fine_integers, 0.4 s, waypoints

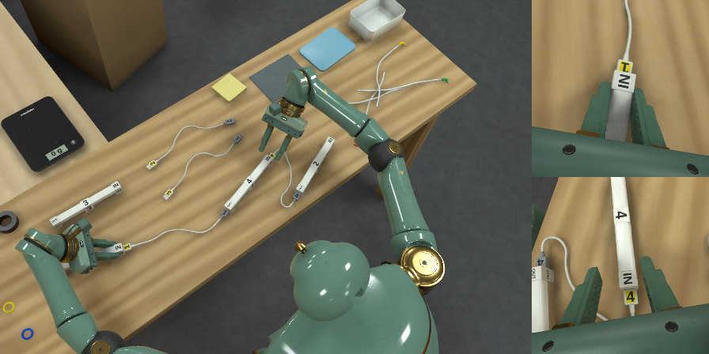R 652 -165 67, -29 63 -72, 91 42 1, 42. L 648 328 24, -16 -67 -73, -97 24 0, 22. Camera 53 352 1414, 36 -30 -88, -56 -82 6
65161,-16494,6687,-13144,-20604,-5379,4188,64825,32809,2433,15264,-19514,6129,2152

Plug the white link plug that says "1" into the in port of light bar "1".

65131,-16509,6687,-13149,-20638,-5320,4188,64803,32807,2347,15263,-19502,6125,4152
